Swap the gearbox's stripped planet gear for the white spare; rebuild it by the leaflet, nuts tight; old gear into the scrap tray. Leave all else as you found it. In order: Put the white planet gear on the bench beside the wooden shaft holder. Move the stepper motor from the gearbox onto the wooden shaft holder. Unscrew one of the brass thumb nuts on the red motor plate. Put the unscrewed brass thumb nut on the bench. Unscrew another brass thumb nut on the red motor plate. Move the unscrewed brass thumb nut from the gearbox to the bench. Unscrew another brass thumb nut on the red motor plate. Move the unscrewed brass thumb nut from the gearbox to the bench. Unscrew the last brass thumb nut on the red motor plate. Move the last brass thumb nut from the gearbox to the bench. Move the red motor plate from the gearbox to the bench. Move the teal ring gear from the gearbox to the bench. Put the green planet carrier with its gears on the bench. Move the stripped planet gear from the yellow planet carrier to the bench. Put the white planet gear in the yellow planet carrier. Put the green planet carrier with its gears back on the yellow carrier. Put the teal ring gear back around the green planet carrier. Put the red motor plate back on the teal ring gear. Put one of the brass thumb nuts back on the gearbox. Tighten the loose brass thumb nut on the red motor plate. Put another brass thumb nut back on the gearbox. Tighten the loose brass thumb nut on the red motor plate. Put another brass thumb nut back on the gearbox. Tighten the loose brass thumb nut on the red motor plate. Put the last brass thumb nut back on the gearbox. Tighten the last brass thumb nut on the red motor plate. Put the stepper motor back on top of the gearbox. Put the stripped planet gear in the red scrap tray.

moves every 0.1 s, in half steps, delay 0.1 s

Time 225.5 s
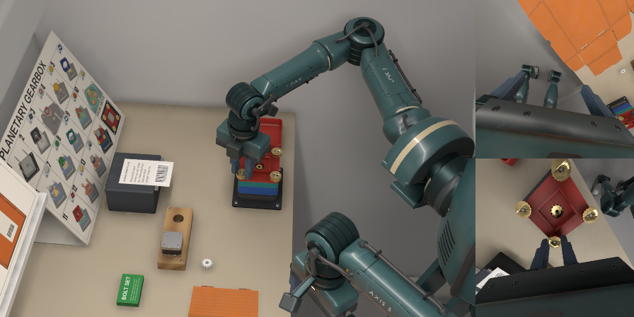C546 R511795523500600501586501449023e574730562 L540757406500600499445500584110e595712356

R500500500500452500500e500512502
R500500500500410500500
R500500500500390498500
R500500500500388498500
R500500500500388498500
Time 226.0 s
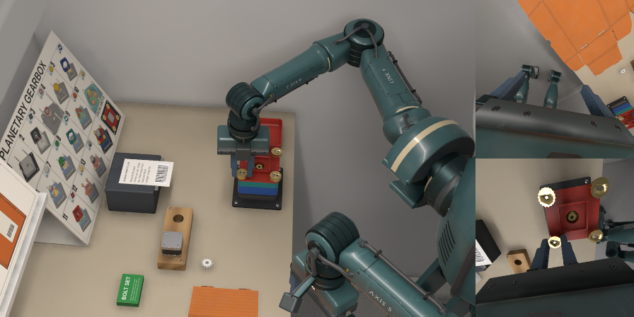C546 R511795523500600501599500512023e574731562 L540757406500600499445500584110e595712356

R500500500500386498500e498506500
R500500500500386498500
R500500500500386500500
R500500500500386500500
R500500500500386500500e502506502
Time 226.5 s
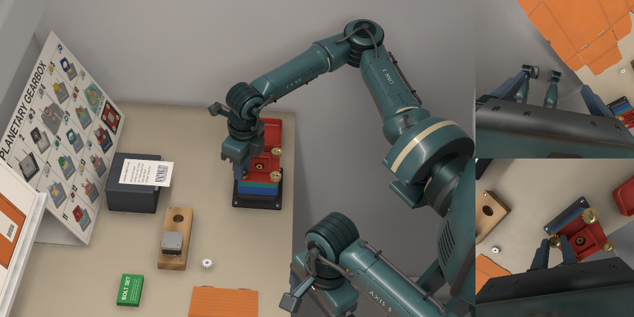C546 R511795523500600501539499592023e574731562 L540757406500600499445500584110e595712356

R500500500500386500500
R500500500500386498500
R500500500500386498500
R500500500500386498500e500508502
R500500500500386500500
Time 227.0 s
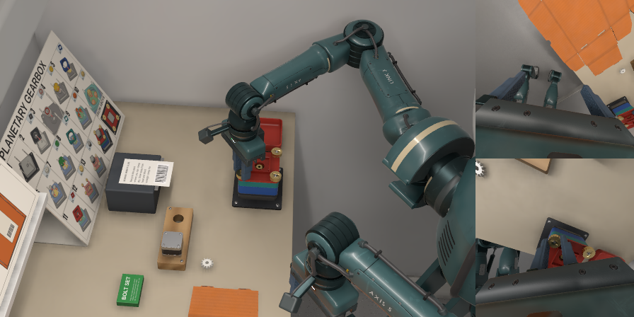C546 R511795523500600501439499579023e574732562 L540757406500600499445500584110e595712356

R500500500500386500500
R500500500500386498500
R500500500500386498500e502504502
R500500500500386498500
R500500500500386498500
